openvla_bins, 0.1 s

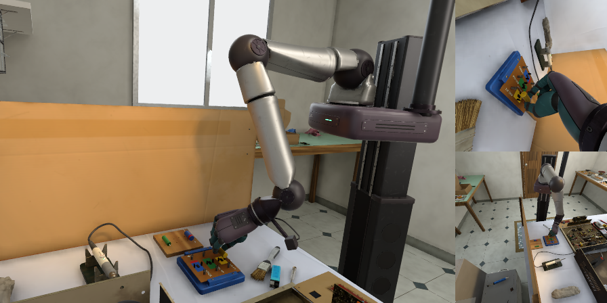R -19 255 806, -34 66 67, -87 4 -48, 3, tips 13 33 125, 16 58 126, 6 44 67, -10 42 60, -21 40 55. Base. Camera 465, 7 -98 -20

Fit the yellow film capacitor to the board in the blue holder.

128 130 129 128 128 128 0 128 128 128 128 128 128 128 128 128 128 128 128 128 128 128 128 128 128
